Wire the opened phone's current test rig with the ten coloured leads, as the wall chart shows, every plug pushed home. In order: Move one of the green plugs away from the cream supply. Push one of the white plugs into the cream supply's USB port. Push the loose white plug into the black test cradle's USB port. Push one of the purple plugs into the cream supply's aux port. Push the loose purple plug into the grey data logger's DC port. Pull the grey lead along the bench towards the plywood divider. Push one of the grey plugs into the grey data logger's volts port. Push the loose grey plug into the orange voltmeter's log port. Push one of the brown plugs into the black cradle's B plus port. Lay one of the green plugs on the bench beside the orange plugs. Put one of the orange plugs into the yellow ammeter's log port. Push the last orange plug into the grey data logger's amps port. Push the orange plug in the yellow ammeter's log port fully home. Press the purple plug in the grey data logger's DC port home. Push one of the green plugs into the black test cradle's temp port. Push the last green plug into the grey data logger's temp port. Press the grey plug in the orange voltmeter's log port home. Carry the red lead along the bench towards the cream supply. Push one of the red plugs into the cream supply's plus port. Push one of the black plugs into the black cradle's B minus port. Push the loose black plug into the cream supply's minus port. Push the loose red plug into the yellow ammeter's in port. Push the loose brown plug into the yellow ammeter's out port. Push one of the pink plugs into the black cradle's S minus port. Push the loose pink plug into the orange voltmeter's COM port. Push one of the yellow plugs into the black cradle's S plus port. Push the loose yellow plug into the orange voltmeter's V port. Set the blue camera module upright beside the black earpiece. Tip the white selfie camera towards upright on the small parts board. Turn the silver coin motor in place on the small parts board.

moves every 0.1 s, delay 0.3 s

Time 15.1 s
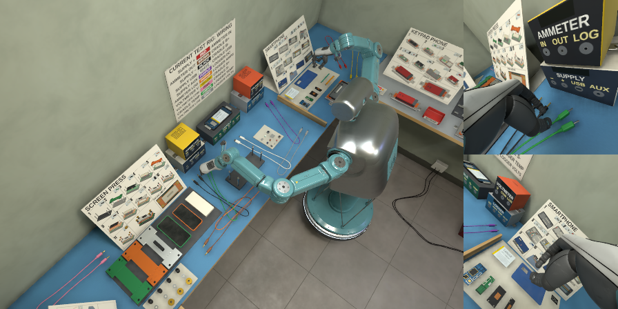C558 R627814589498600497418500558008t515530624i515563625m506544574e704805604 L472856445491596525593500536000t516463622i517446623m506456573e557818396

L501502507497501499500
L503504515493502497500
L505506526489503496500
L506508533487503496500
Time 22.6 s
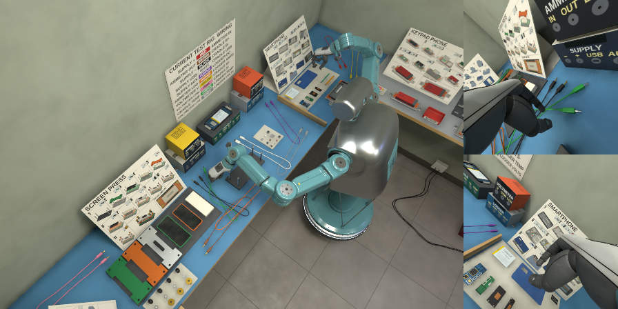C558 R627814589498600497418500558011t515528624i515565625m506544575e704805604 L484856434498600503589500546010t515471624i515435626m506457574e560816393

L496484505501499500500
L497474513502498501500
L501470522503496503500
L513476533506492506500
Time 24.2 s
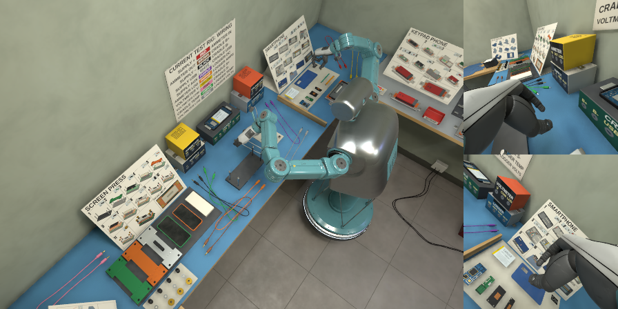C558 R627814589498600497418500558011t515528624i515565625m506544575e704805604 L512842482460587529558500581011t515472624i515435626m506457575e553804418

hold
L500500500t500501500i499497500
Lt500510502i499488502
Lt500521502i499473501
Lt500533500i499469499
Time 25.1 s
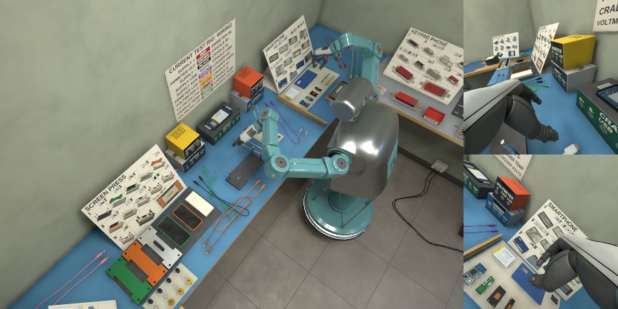C558 R627814589498600497418500558011t515528624i515565625m506544575e704805604 L513842483460587529558500581063t515506625i514400625m506457575e553803419

hold
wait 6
L503505502498499502500t500491502i500510502
L507511505496499505500e499498512
L512518508493499508500t500492501i500509501e499495519
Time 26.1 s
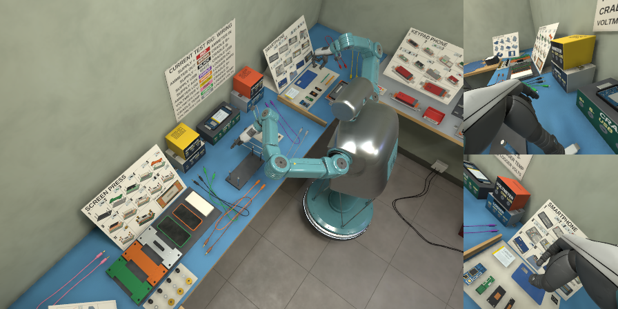C558 R627814589498600497418500558011t515528624i515565625m506544575e704805604 L513842483460587529558500581071t515512623i515394624m506457575e553803418

L514520509491498509500t500496500i500505500e500492527
L513519508492498508500t500497500i500504500e500495526
L509513506494499506500t500497500e501495520
L505508502497499503500t501500500i500501500
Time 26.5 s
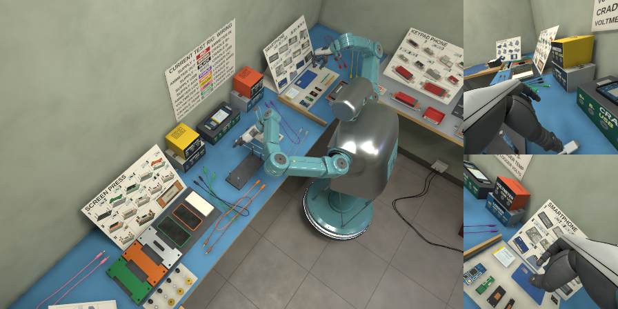C558 R628814589498600497418500558011t515528624i515565625m506544575e704805604 L516848485452585522556511582057t515503625i515405626m506457575e553802426

L501503501499500501500t500495501i500506501m500500498
Lt500499500i500501500m500500499
Lt500497500i500503500
L500500501t500492500i500508500m500500498
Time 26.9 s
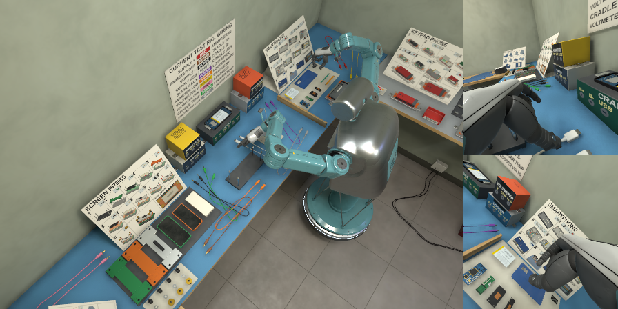C558 R627814589498600497418500558011t515528624i515565625m506544575e704805604 L519852487445582515554521582053t515500625i515409626m506457574e553801432

L496504503t500501499i500498499m500500501e501497504
L491508505t500501499e502495508
L485513508e501499511
L482517510i500497500
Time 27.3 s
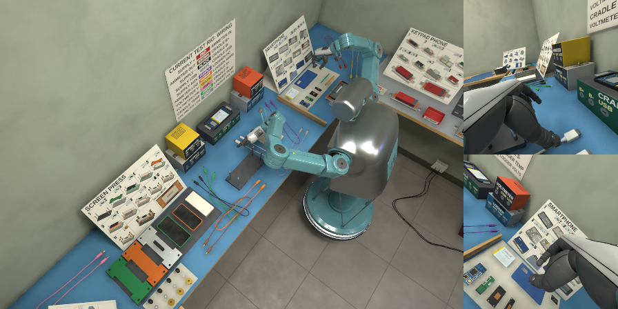C558 R627814589498600497418500558011t515528624i515565625m506544575e704805604 L519852487446582515554521582044t515495625i515415626m506457573e553800433

L486518509
L492516505
L497514502
L499511501
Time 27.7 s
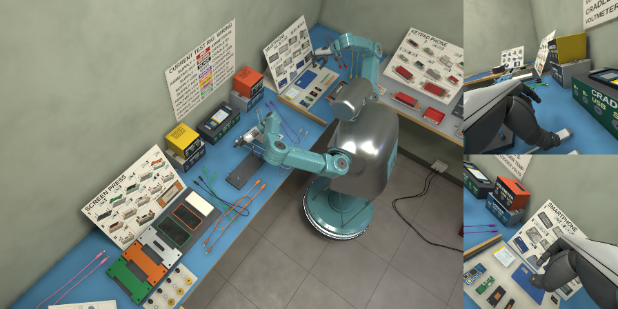C558 R627814589498600497418500558011t515528624i515565625m506544575e704805604 L513858491446582515554521582050t515498624i515408625m506457574e553802437

L501507502
L503502505
L504501506t499501500
L505501507t499502500
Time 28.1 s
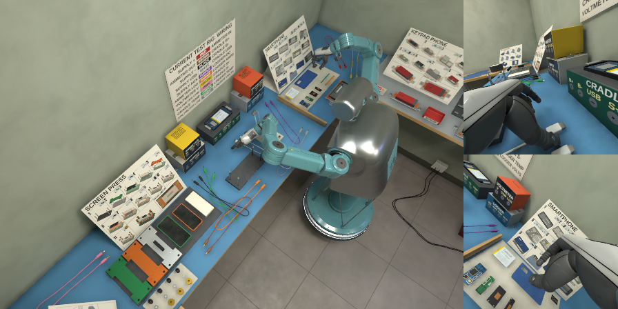C558 R627814589498600497418500558011t515528624i515565625m506544575e704805604 L511864492445582515554521582050t516498624i515408625m506457574e552805439

L505501508
L505501508t498503500
L504501507
L504501506t498504500
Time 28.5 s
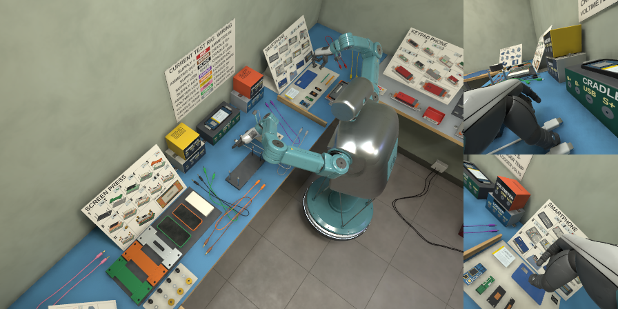C558 R628814589498600497418500558011t515528624i515565625m506544575e704805604 L513864495445582515554520582049t516496624i515408625m506457574e553805442

hold
Lt498504500
hold
hold
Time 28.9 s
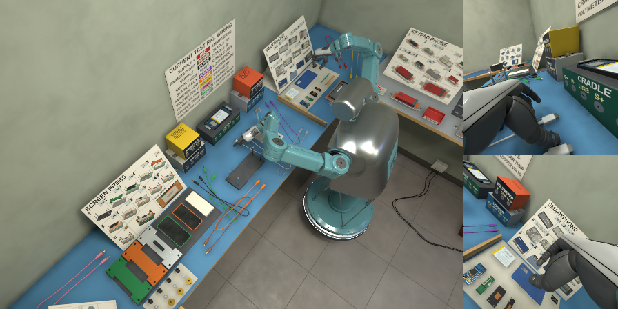C558 R628814589498600497418500558011t515528624i515565625m506544575e704805604 L515864497445582516554520582050t516497625i515408625m506457574e553805444

L500498501t498501500i500503498
L500494501t499497496i500509489
L500490500t500491489i501513482
L501489498501500500500t501489485i501511485
L503491496503500498500t501490485i501510492
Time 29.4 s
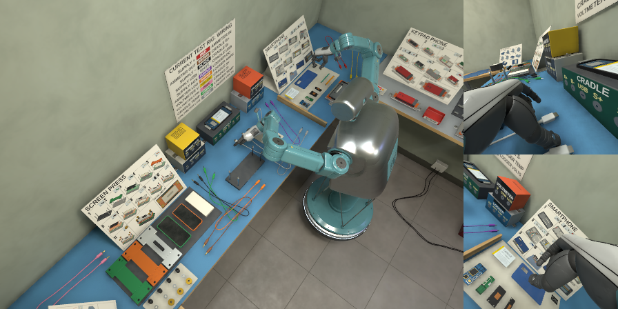C558 R627814589498600497418500558011t515528624i515565625m506544575e704805604 L515863497446583516554520582050t515498625i515410624m506457574e553804444

L505494495505500497500t501489490i501510498
L507498494505500497500t501488496i500505500
L508501493506500496500i501505500
L508503493506500496500t500497500
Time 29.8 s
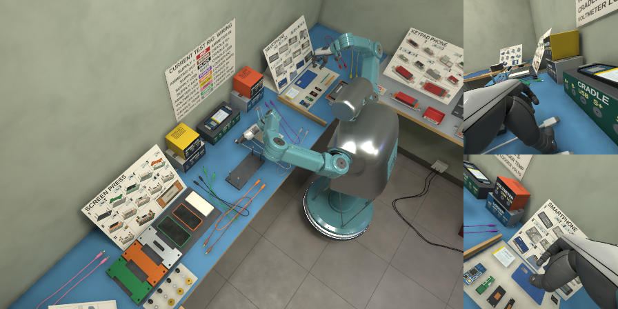C558 R627814589498600497418500558011t515528624i515565625m506544575e704805604 L516859496447583518555517582029t516485609i516426608m506457574e553802440

L507503493506500496500
L507504494506500496500
L506503495505500496500t501498500i500501500
L504502497t500500499
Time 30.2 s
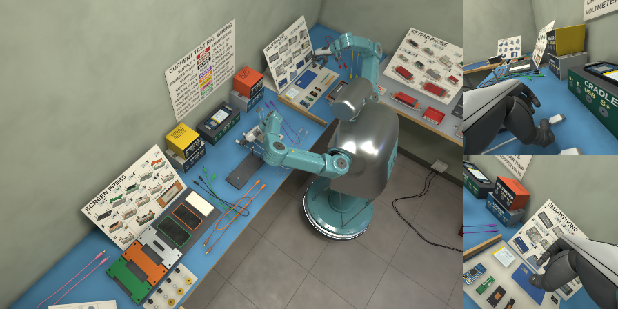C558 R627814589498600497418500558011t515528624i515565625m506544575e704805604 L519860494451584525555507583016t517476607i517432608m506457574e552803434

Lt500497498i500505498m500500498
Lt500499500i500501500m500499500
Lt500497499i500503499m500500499
L499501500t501499501i500498501m500500501
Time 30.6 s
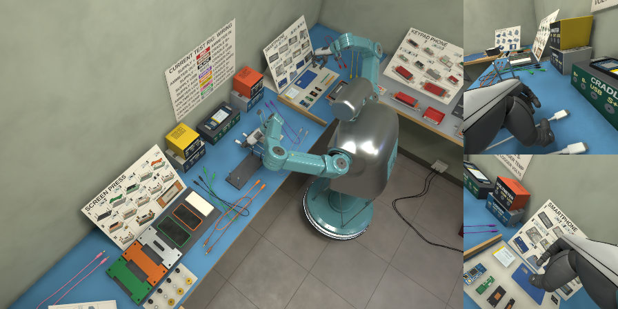C558 R627814589498600497418500558011t515528624i515565625m506544575e704805604 L522861492455584530555500583015t517475606i517433608m506457574e552803431

L495503503
L490507507
L485512510
L482514511
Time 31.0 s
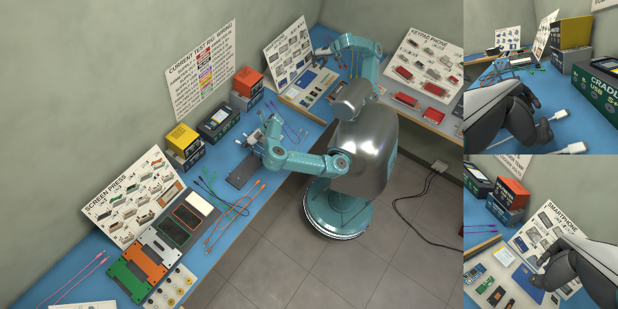C558 R628814589498600497418500558011t515528624i515565625m506544575e704805604 L521861492455584530555500583012t517473606i518434607m506457574e552804431

L486514509
L492513506
L496512503
L497510502
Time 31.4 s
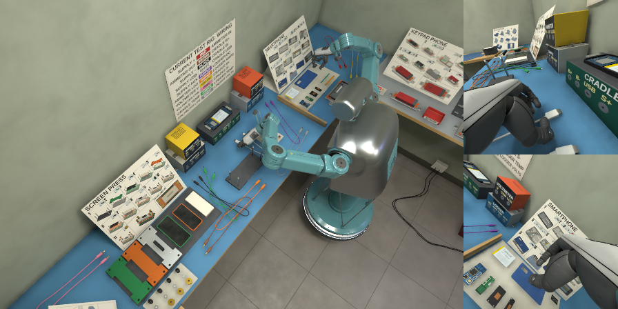C558 R627814589498600497418500558011t515528624i515565625m506544575e704805604 L515866496455584529555500583013t518473607i518433608m506457574e551807436

L499506501501500500500
L500502500
Lt499501500
hold
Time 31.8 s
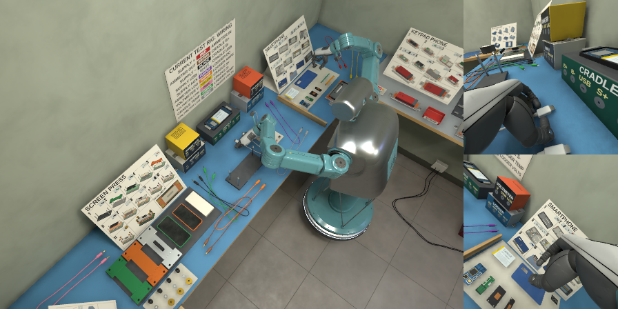C558 R628814589498600497418500558011t515528624i515565625m506544575e704805604 L513870498455584530555500583013t518473606i518433608m506457574e551809437

Lt500497500i500502500
Lt500495500i500505500
hold
Li500505500
Li500504500
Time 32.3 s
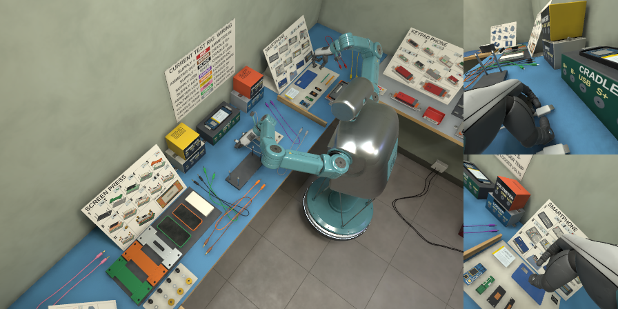C558 R628814589498600497418500558011t515528624i515565625m506544575e704805604 L513870498455584530555500583010t518471606i518435607m506457574e551809437

Lt500498500i501504500
Lt500498500i500500501
Lt500495497i501506497m500500499
Lt501488494i502512493m500500497
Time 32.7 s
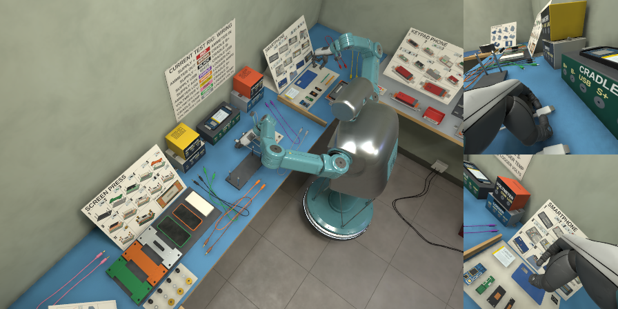C558 R628814589498600497418500558011t515528624i515565625m506544575e704805604 L513870498455584530555500583005t518468606i518439607m506457574e551809437

Lt502483490i504518489
Lm500500497
Lt502481490i504519489m500500497
Lt501481489m500500497
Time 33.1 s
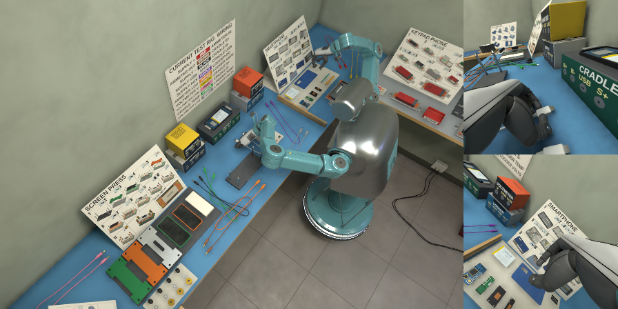C558 R627814589498600497418500558011t515528624i515565625m506544575e704805604 L513870498455584530555500583004t518467606i518440607m506456572e551809437

Lm500500497
L500501500m500500497
L501495499
L503488498500501500500i504519488m500500497
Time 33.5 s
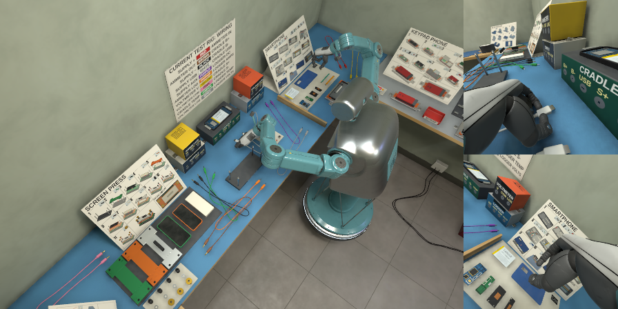C558 R628814589498600497418500558011t515528624i515565625m506544575e704805604 L513870498455584530555500583003t519467606i518440608m506456568e551809437

L507477495500502501500t501482490i504518489m500500497
L509468491501504501500t500486492i503514491
L512461487502506502500t499491495i502510494m500500497e506477473
L514457484502508503500m500499498
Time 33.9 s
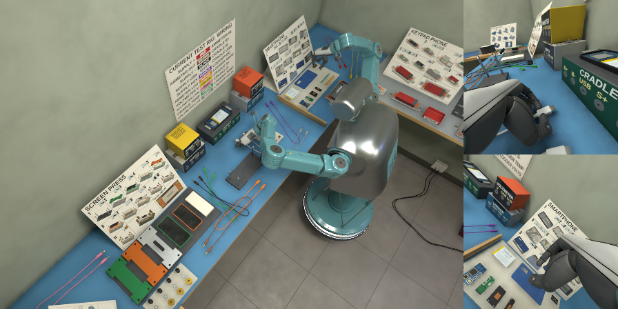C558 R627814589498600497418500558011t515528624i515565625m506544575e704805604 L514865497455584531557500582003t519467607i518440608m506456565e551807434

L515456483502510504500
L515455483502510504500t501488494i503512493m500499500
L515455483502509503500t501486493i503514492
L514456483502509503500t502484491i503516490
